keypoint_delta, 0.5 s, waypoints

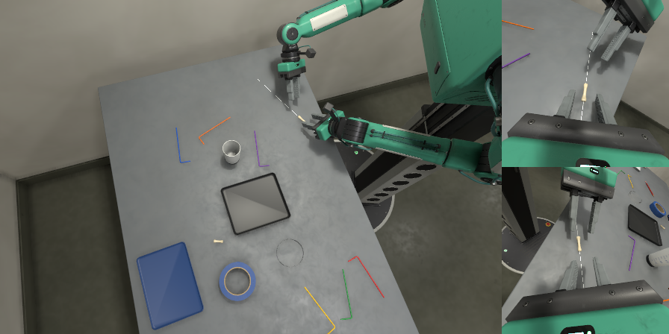R 185 961 632, 16 68 -72, -65 -48 -59, 30. L 242 986 544, -50 68 55, 74 0 67, 40. Base. Camera 1029, 3 94 34, 100 -3 0

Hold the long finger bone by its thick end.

R501499498 L500500498 B500500500
